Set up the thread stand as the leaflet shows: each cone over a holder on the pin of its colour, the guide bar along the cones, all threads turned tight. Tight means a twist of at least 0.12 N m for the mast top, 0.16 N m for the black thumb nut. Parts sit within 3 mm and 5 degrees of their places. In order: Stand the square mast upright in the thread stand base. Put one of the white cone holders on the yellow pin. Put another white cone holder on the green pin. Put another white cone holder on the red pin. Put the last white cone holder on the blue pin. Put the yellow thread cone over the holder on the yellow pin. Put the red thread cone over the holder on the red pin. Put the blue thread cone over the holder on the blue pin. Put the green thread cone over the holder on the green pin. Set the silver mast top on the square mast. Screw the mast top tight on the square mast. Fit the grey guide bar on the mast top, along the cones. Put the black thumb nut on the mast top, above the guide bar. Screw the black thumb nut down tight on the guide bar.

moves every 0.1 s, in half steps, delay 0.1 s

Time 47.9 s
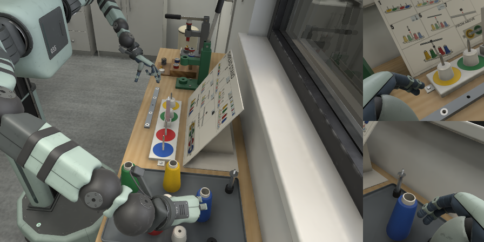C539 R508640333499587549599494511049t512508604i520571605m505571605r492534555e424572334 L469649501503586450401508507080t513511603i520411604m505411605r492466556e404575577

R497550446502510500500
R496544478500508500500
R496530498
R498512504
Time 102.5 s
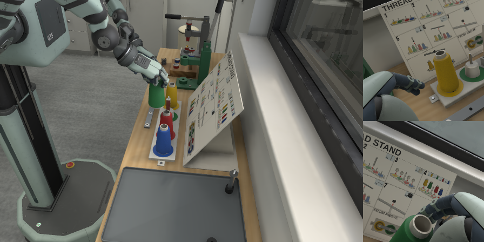C539 R487604422517591537596493471036t513514605i520562605m505562605r491536547e434515367 L469639502503586450401508507080t513511603i520411604m505411605r492466556e404565577

R519490564500438498500
R520494570500440500500
R526500583502440500500
R528508591502442500500
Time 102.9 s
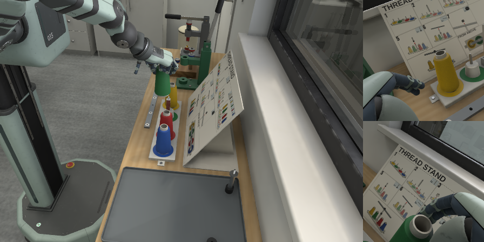C539 R491602437500591540598493516036t513514604i520562605m505562605r491536547e437523361 L469639502503586450401508507080t513511603i520411604m505411605r492466556e404565577

R524518587500452500500
R518528572500466500500
R509544542500480498500
R502560516502492498500
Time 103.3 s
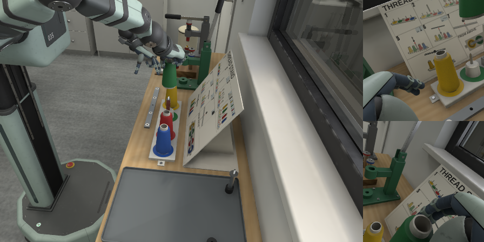C539 R496606455485591538587494549036t513514604i520562605m505562605r491536547e447529373 L470639502503586450401507507080t513511603i520411604m505411605r492466556e404565577

R498572500502498500500
R498574496e524556507
R498558498
R498534498
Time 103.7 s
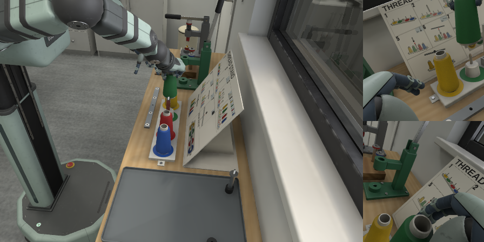C539 R497621457484591538584493553036t513514604i520562605m505562605r491536547e452539376 L469639502503586450401508507080t513511603i520411604m505411605r492466556e404565577

R498514498
hold
hold
hold
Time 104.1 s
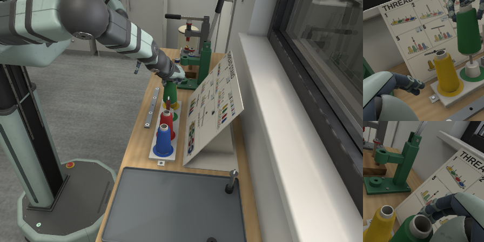C539 R497626457484591538584493553036t513514604i520562605m505562605r491536547e454543376 L469639502503586450401508507080t513511603i520411604m505411605r492466556e404566577

R500502500498500502500
R500508502496500504500
R498516502t500518496m501492498
R498526498
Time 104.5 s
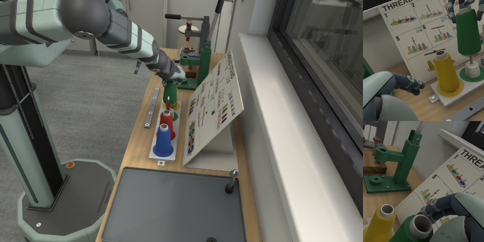C539 R497626458482591536585495553036t513514604i520562605m505562605r491536547e454543377 L469639502503586450401508507080t513511603i520411604m505411605r492466556e404565577

R498542498
R498556498
R498560498
R498554498
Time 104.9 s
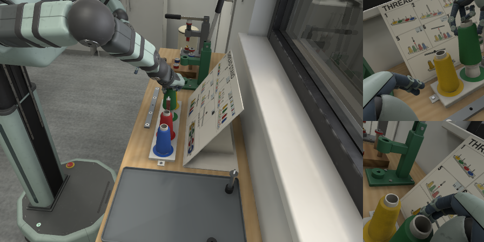C539 R497636458482592536585496553036t511514604i520562605m506563606r491536547e456549379 L469639502503586450401508507080t513511603i520411604m505411605r492466556e404565577

R498538498
R498522498t501514498i499494499m500493499
R498510498t500505500i500498500m500498500
Rt500499500i500501500m500501500
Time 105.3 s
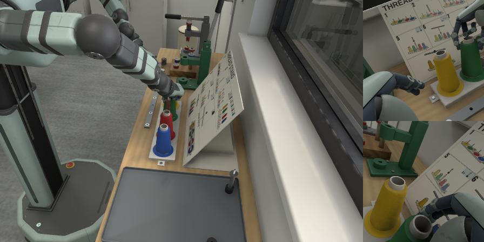C539 R497645458482592536584496553036t511514604i520562605m506563606r491536547e458555381 L469639502503586450401508507080t513511603i520411604m505411605r492466556e404566577

hold
Rt500499500i500501500
Rm500501500
Rt500497500i500503500m500503500
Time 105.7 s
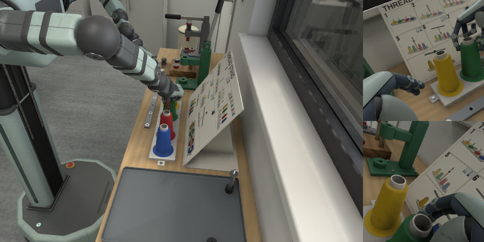C539 R497645458482592536585496553039t512512604i520564606m506564606r491536547e458556381 L469639502503586450401508507080t513511603i520411604m505411605r492466556e404565577

Rt500494500i500507500m500507500r500499502
R498498498t501495500r500498505
Rt501498500r500498506
Rm499501500r500499505
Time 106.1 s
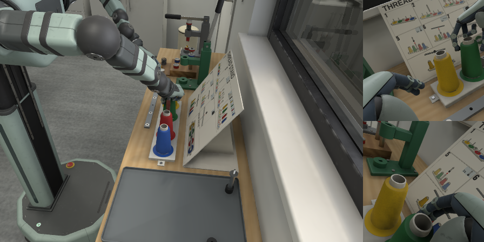C539 R497645458482592536585496553049t512507605i521569606m506570606r491535549e458556381 L469639502503586450401508507080t513511603i520411604m505411605r492466556e404565577

Rt500501500i499500500r500500504
Rt500501500
hold
hold
R500486492 L488502492502504496500
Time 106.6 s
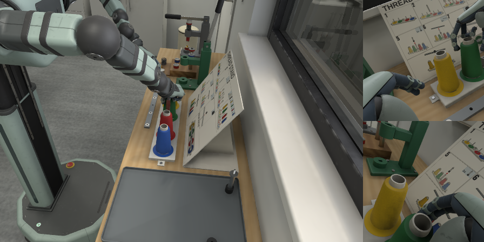C539 R497645458482592536585496553050t512508605i520571606m505571606r491534555e458556381 L469639502503586450401508507080t513511603i520411604m505411605r492466556e404565577

R502470486t500502500i500499500m500498500 L476506485504508490500
R506446478t500505500i500496500m500495500 L464512477508518480500
R509430468m500495500 L455516471515528470500
R507430456500504500500t500504500i500496500m500496500e477454457 L455514471517532462500
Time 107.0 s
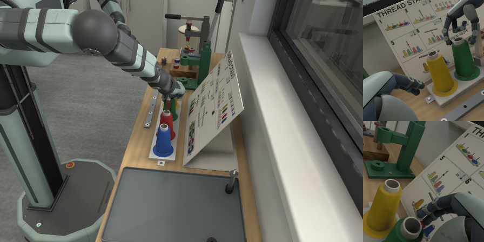C539 R498639455482592536585496553047t512509605i520570606m505569606r491534555e456551378 L466641499506588452402515514080t513511603i520411604m505411605r492466556e404566577

R501440444500510498500i500499500m500498499 L461512475517534460500
R496452416502518498500t500508499i500496499m500495498r500500499 L462514477519534460500
R490466392504524496500t500501500i500498500m500499500r500500501 L462514477519534460500
R493482376506532496500t500505500i500496500m500497500r501500500 L461518473517534462500
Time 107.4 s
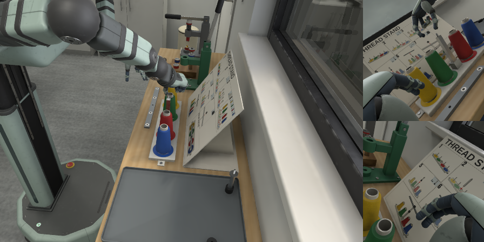C539 R499626443486592538588494547038t513514604i520566605m505564605r491534555e450541367 L457645494520590460416537540080t513511603i520411604m505411605r492466556e412568574

R499494372508538494500t500498500i501500500m500502501r500500501 L459522471515530466500
R511508376508544492500i500501500e444526421 L466520477511520476500
R523518380508552492500e451536435 L476514485506510486500
R534528387510556492500i500501500 L488508494502504494500
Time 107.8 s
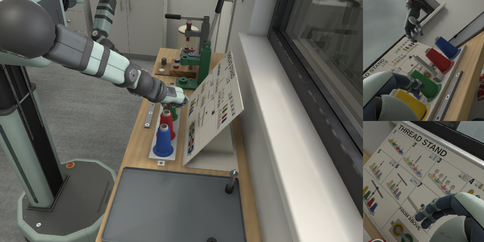C539 R500624416502590545597488520035t513516604i520564605m505564605r492534555e437542348 L450649489533587464437549560080t513511603i520411604m505411605r492466556e421575571

R542534395510558492500
R550542401510558492500
R558546407510558492500
R564550411510554492500
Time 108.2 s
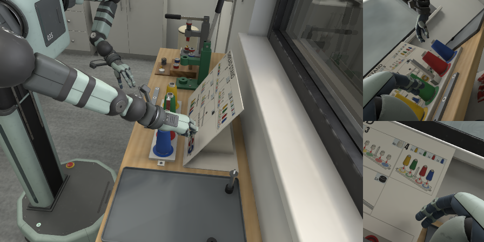C539 R510632393526585545596483477037t512514604i520565605m505565605r491534556e432551340 L448650488535587464440550562080t513511603i520411604m505411605r492466556e422577570

R570552418508548492500
R574556424506540494500
R573558434506534494500
R567556447504526496500
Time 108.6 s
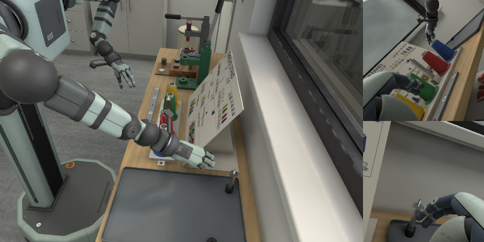C539 R526643374545581537580481444037t512514604i520565605m505565605r491534556e438561345 L448650488535587464439550562080t513511603i520411604m505411605r492466556e422577570

R557548461502518496500 L498498500
R538536479502510498500
R520524492500506498500
R508510500
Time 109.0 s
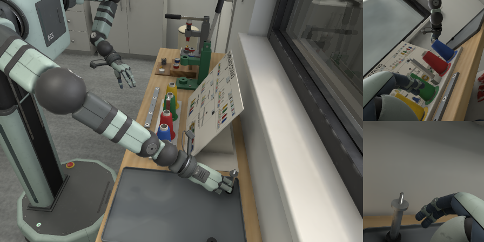C539 R538654365552579533571481432037t512514604i520565605m505565605r491534556e445573354 L449650488535587464439550562080t513511603i520411604m505411605r492466556e422577570

R502502502500502500500
hold
hold
R496498500
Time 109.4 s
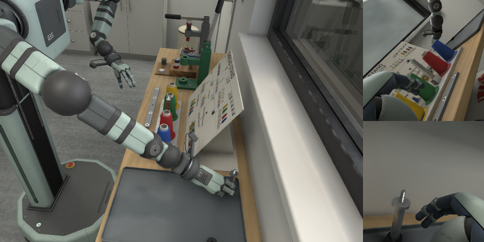C539 R540655365553579532570481431037t512514604i520565605m505565605r491534556e446575356 L448650488535587464439550562080t513511603i520411604m505411605r492466556e422577570

hold
L498500500
L498502502
hold
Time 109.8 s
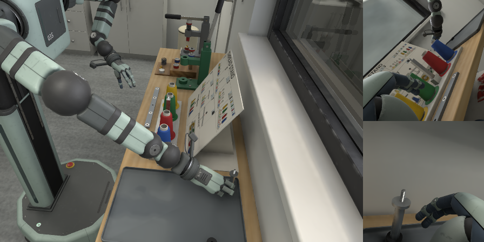C539 R540655365553579532570481431037t512514604i520565605m505565605r491534556e446575356 L448650488535587464439550562080t513511603i520411604m505411605r492466556e422577570

hold
hold
R506508506
R514522512
R522536518
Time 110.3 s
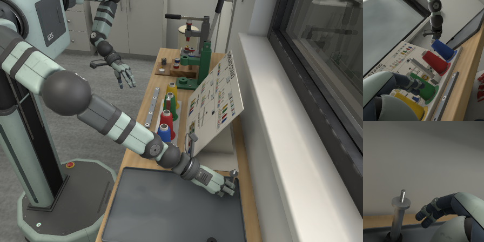C539 R540656365553578531570480431037t512514604i520565605m505565605r491534556e446576357 L448650488535587464439550562080t513511603i520411604m505411605r492466556e422577570

R526540519t500502500i500498500m500498500
R520532514t500505500i500495500m500494500
R512520508t500508500i500491500m500491500
R504508504t500510500i500490500m500495500 L498498498
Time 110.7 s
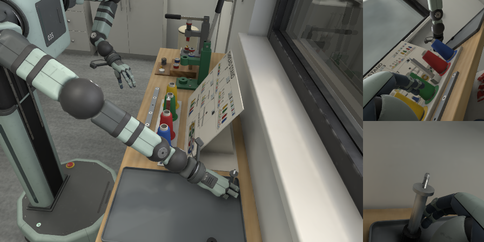C539 R546664369553579532570481431034t513516604i520563605m505563605r491534556e449585366 L449650488535587464439550562080t513511603i520411604m505411605r492466556e422577570

Rt500504500i500495500m500494500
Rt500500501i500497500m500495500
Rt501505499i499496499m500496499r500500499
Rt501514496i499492498m500494497r500500497
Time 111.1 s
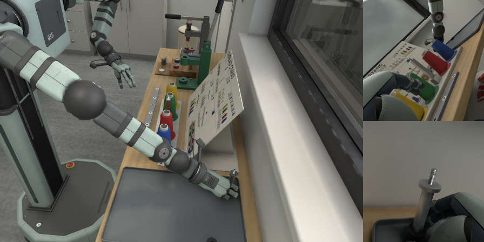C539 R546665370553578532570480431022t513521605i520557606m505555606r491534556e449587368 L449650488535587464439550562080t513511603i520411604m505411605r492466556e422577570

Rt502522493i498490497m500493496
Rt501517494i499492497m500494497
Rt501514496i499491498m500493498r500500498
Rr500500498
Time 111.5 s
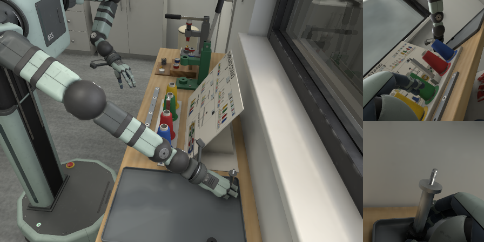C539 R546665370553579532570480431018t513524604i520555605m505555605r491534553e449587368 L449650488535587464439550562080t513511603i520411604m505411605r492466556e422577570

Rr500500498
Rr500500498
hold
Rr500501498
R496498500
hold
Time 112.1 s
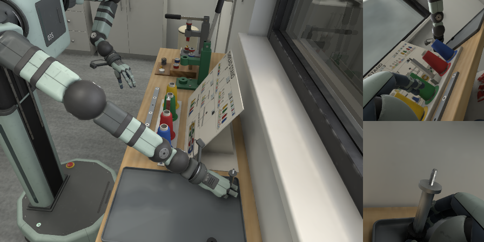C539 R546665370553579532570480431018t513523604i520555606m506554605r491534550e449587368 L449650488535587464439550562080t513511603i520411604m505411605r492466556e422577570

Rr500501498
hold
hold
R498484500500498500500
R496468502500494500500
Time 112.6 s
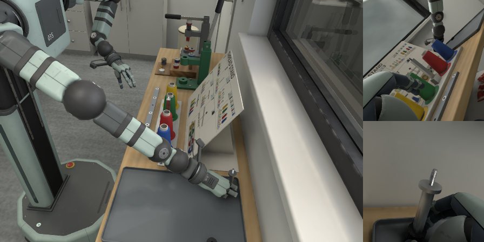C539 R546665370553579532570480431018t513523604i520555606m506554605r491536547e449587368 L449650488535587464439550562080t513511603i520411604m505411605r492466556e422577570

R490444504500486498500e495454458
R482424512500476498500e487436444
R465408523500466500500t502516495m499492497
R449404535500456500500t502517495i498491497
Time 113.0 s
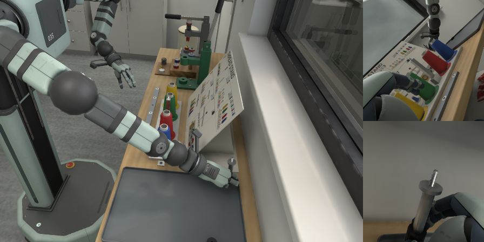C539 R544652372549578538578480441018t513523604i520554606m506554605r491536547e448577359 L449650488535587464439550562080t513511603i520411604m505411605r492466556e421577570

R439412543500446500500t502519494i498490497m499491497
R437422549500438500500t502521493i498489496m500490496
R441432549500434500500
R443444549500434500500
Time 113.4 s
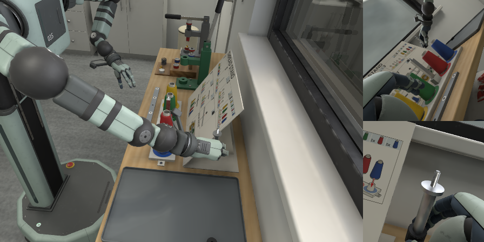C539 R531634382530579554595480476018t512523604i520554605m505554605r491536547e441560348 L448650488535587464439550562080t513511603i520411604m505411605r492466556e421577570

R447452547500434500500
R449458547500434500500
R453462549500434500500
R453466551500434500500
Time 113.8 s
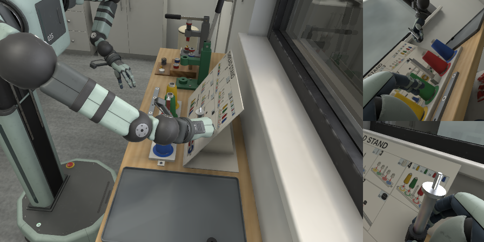C539 R519625392501579562595480523018t512523604i520553605m506554605r491536547e438553346 L449650488535587464439550562080t513511603i520411604m505411605r492466556e421577570

R453470555500434500500
R453472561500434500500
R454474569500434500500
R452478575500434500500
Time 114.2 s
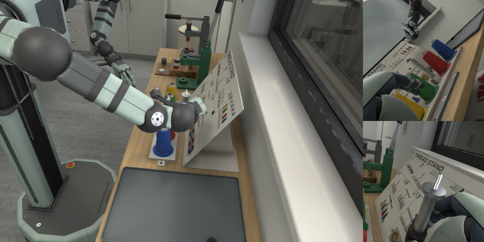C539 R508618405472579555573480566018t512523604i520553605m506554605r491536547e443552351 L449650488535587464439550562080t513511603i520411604m505411605r492466556e421577570

R452484589500434500500
R456494601500438500500t504522492
R466508609500444500500
R476522607500452500500
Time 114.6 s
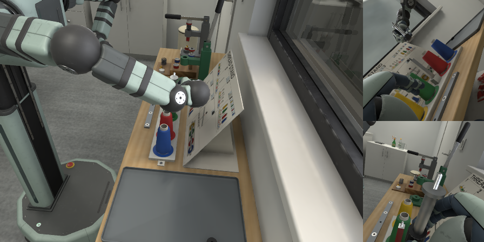C539 R499616424450579536534480592018t512523604i520554605m506554605r491536547e452555364 L449650488535587464439550562080t513511603i520411604m505411605r492466556e421577570

R486532592500464500500
R492538570500476500500
R495534540500484500500
R496526518500490500500
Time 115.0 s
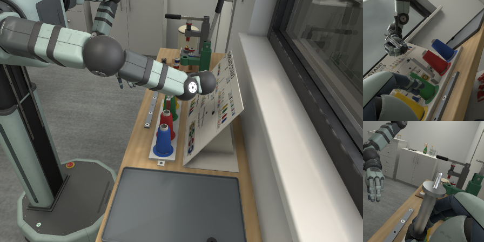C539 R496623442442579522510481598017t513524604i520554605m506554605r491536547e458567383 L449650488535587464439550562080t513511603i520411604m505411605r492466556e421577570

R498512504
hold
hold
hold
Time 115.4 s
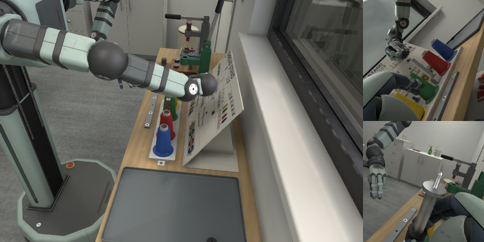C539 R496626443442579520508481598017t513524604i520554605m506554605r491536547e459572388 L449650488535587464439550562080t513511603i520411604m505411605r492466556e421577570

hold
hold
R496498496
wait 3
R494502502494500492500
R492504506486500488500
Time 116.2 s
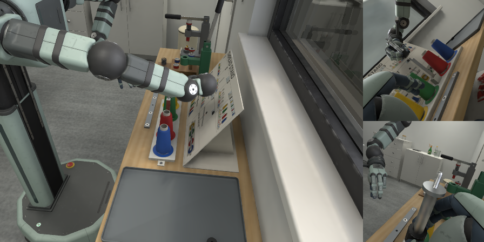C539 R496626443442579520508481598017t513524604i520554605m506554605r491536547e459572388 L449650488535587464439550562080t513511603i520411604m505411605r492466556e421577570

R492504504
R494504500496500496500
R498508498
R498508496
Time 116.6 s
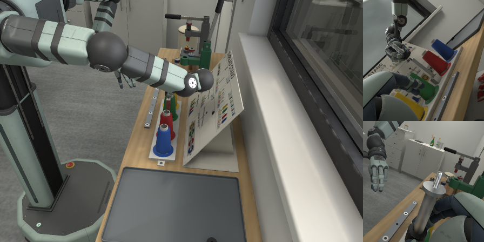C539 R496627444446583515507487599017t513524604i520554605m506554605r491536547e459566388 L449650488535587464439550562080t513511603i520411604m505411605r492466556e421577570

R496510498
R496508498
hold
hold
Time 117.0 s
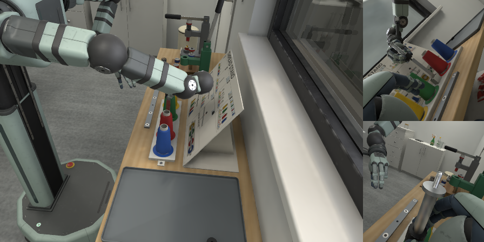C539 R496630444447583515507487599017t513524604i520554605m506554605r491536547e459568388 L449650488535587464439550562080t513511603i520411604m505411605r492466556e421577570

hold
R496502498500522500500
R496502496502548500500
R494498494502566500500e485424434
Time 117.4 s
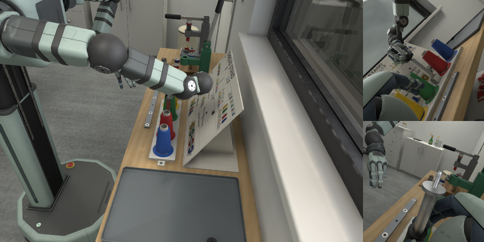C539 R496630444447583518513487598017t513523604i520554605m506554605r491536547e459566387 L449650488535587464439550562080t513511603i520411604m505411605r492466556e421577570

R492498494502578502500
R490498494500586500500
R490498494500592500500e467450439
R488498496500598502500
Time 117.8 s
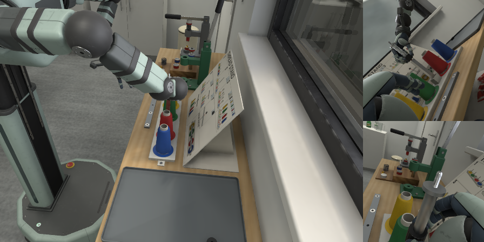C539 R496631443465583543563487577017t513524604i520554605m506554605r491536547e454550373 L449650488535587464439550562080t513511603i520411604m505411605r492466556e422577570

R488498498500600502500
R488498500500596500500t503520493i499490497
R488498500500576500500
R490498500502556500500
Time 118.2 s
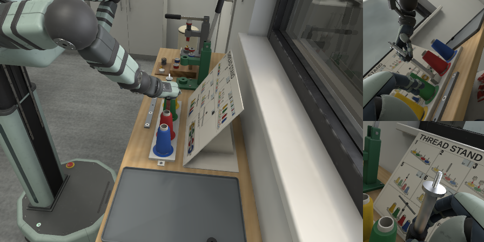C539 R495631443502583556598487515017t512525604i520554605m506555606r491536547e451544368 L449650488535587464439550562080t513511603i520411604m505411605r492466556e421577570

R490500500502546500500e515504536
R490500502500544502500e519504552
R490502502500542502500t502514496i498491498m499491497e522502577
R490502502500542502500t500505499i499497499m499497499e524510593
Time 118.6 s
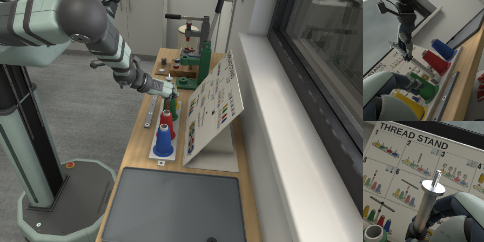C539 R495631443523583551597487478017t513525604i521555606m506556606r491536547e454543376 L449650488535587464439550562080t513511603i520411604m505411605r492466556e421577570

R490502502500542502500t500499500i500500499m500500499e522522604
R492500502500528502500i500500499m500500499e510512572
R496498500500496504500t500498500m500500499e496488494
R500498496500468506500i500499500m500499500e485472436
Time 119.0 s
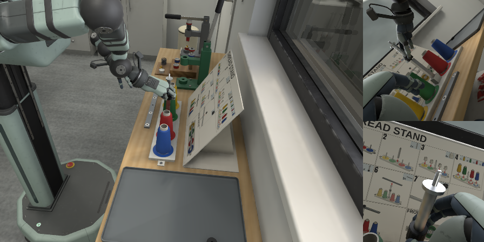C539 R495631443535583543588487454021t513524604i521558606m506559606r491536547e458545393 L449650488535587464439550562080t513511603i520411604m505411605r492466556e422577570

R500498494500454506500t500496500i500501500m500501500
R502498498498450506500t500493500i499506500m500505500r500499502
R504496502498448506500t500492500i498508499m500506499r500499504
R504496504498446504500r500500505
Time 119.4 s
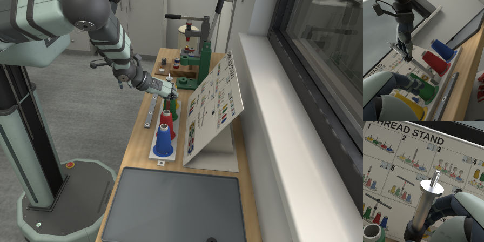C539 R495631443518585550598491480026t513521604i521560606m506560606r491536547e454539379 L449650488535587464439550562080t513511603i520411604m505411605r492466556e422577570

R506496502498438506500i499502500r500499505e489496472
R508498500494420508500i500499500r500499504
R508498500492402508500r500499503
R506498502490394506500
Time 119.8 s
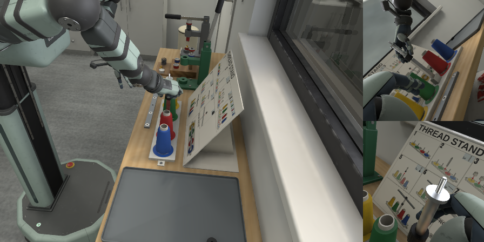C539 R495630444489587549596496528037t513515604i520565605m506564605r492534553e451538373 L449650488535587464439550562080t513511603i520411604m505411605r492466556e421577570

R504500506488392506500t500501500i500499500m500499500r500500501
R500500510484388504500t500505500i500496500m500495500r500500501
R498500508484390500500t500508500i500492500m500492500
R496498506486408498500t500511500i500490500m500489500
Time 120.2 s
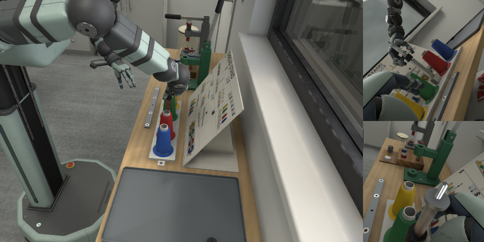C539 R496630444457589517546505588034t513516604i520563605m506563605r491534555e456545385 L449650488535587464439550562080t513511603i520411604m505411605r492466556e421577570

R492498502490438498500t500501500i500499500m500499500
R494496498496488500500t500506499i499499500m499499499r500500499
R496498496498536502500t501513496i499497499m499497498r500500497
R498498492500574502500t502519494i499493498m499493497
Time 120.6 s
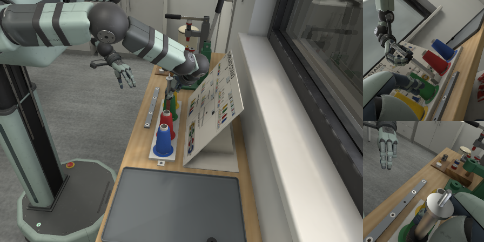C539 R495630444456589491504512599024t513520604i520558605m506557605r491534555e459552396 L449650488535587464439550562080t513511603i520411604m505411605r492466556e421577570

R496496492500598500500
R496496494500608500500t502518494i500493498m500490497r500500498
R494496496500608500500t502514496i500495499m500490497r500500498
R494496496500608500500t502510498i500496500m500491498r500500498
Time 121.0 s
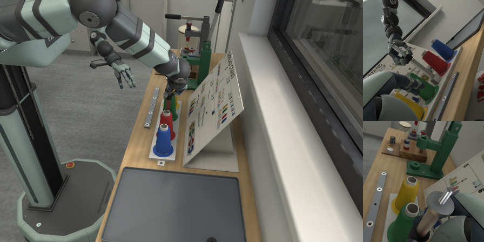C539 R495631444459589520564513576018t512525603i519554604m505557604r492534552e455539385 L449650488535587464439550562080t513511603i520411604m505411605r492466556e421577570

R492496494500608500500t503511497i499497499m500491497r500500498
R492498496500602500500t503513496i499496498m500489496r500500498e492474518
R490500498500596502500t504516495i499493498m500487495r500501498e501482546
R490500498500592502500i499493498m499487495r500501498
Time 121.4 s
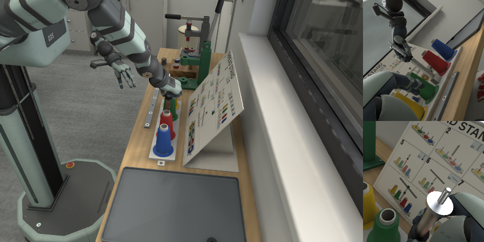C539 R495630444485589543599512508018t512525603i520554605m505558605r492534550e451531384 L449650488535587464439550562080t513511603i520411604m505411605r492466556e421577570

R488500498500590502500r500501498
R488500500500586500500t501509497i499496498m499492497r500500499
R488500500500572500500t499501500i500499500m501499500r500499501
R490500498500544502500t499499500i500501500m501500500
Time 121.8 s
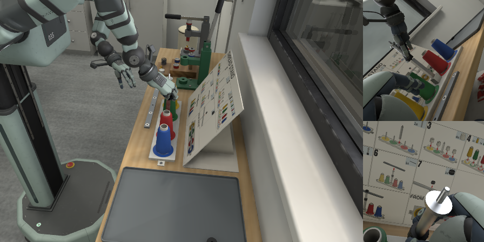C539 R496630444515589544583512446017t513526604i520555605m505558605r491535548e452529402 L449650488535587464439550562080t513511603i520411604m505411605r492466556e422577570

R492500496500500502500t499499500m501500500
R496502494500458500500t499499500m500500499
R500502494498430502500t500498499i499500499m500500499
R502500496498416502500t500496500i499502500m500503500
